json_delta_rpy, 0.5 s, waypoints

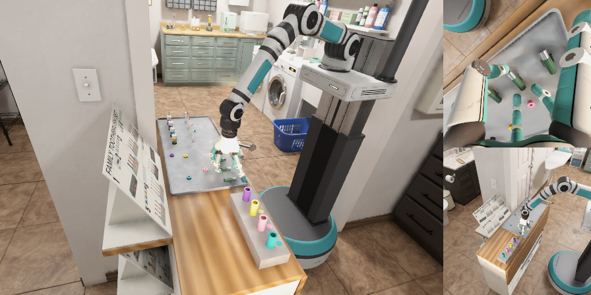R 654 169 28, -1 0 -100, 100 -8 -1, 57, tips 0 -37 146, 112 -36 130, 22 29 146, -21 29 147, -113 -37 129. Base. Camera 1023 910 632, -36 -77 -53, -93 37 9

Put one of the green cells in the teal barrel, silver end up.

{"arm": {"position": {"x": 0.2, "y": -0.4, "z": -9.2}, "rotation": {"roll": 0.1, "pitch": -0.1, "yaw": 0.0}, "grip": 0.34, "thumb": {"thumb_x": 0.0, "thumb_y": 3.0, "thumb_z": 0.0}, "index": {"index_x": 1.9, "index_y": -0.5, "index_z": -1.2}, "middle": {"middle_x": -2.1, "middle_y": -2.1, "middle_z": -0.1}, "ring": {"ring_x": 2.0, "ring_y": -2.9, "ring_z": -0.2}, "little": {"little_x": -0.7, "little_y": -0.4, "little_z": -0.7}}, "base": {"forward": -0.1, "left": 0.0, "turn_left": 0.0}}
